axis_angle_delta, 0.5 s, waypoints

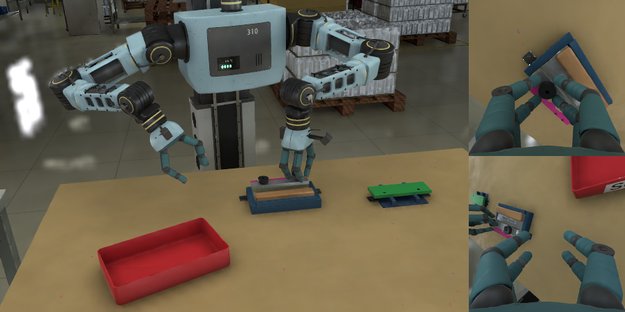R 396 -238 898, 35 48 -81, 11 -88 -47, 50, tips 19 -33 131, 19 33 131, -19 33 131, -19 -33 131. L 428 36 845, -2 1 -100, 61 -79 -2, 16, tips 19 16 131, 19 -16 131, -19 -16 131, -19 16 131. Base. Camera 1438 -458 1412, -87 28 -42, 32 94 -5

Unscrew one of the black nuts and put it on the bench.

right position: 0.0 0.0 0.0; gripper: 5.0; thumb: 0.0 0.0 0.0; index: 0.0 0.1 0.0; middle: 0.0 0.1 0.0; ring: 0.0 -0.1 0.0
left position: 0.0 0.0 0.0; rotation: -0.05 0.02 -1.00 3.2; gripper: 0.7; thumb: 0.0 -0.5 0.0; index: 0.0 0.5 0.0; middle: 0.0 0.5 0.0; ring: 0.0 -0.5 0.0
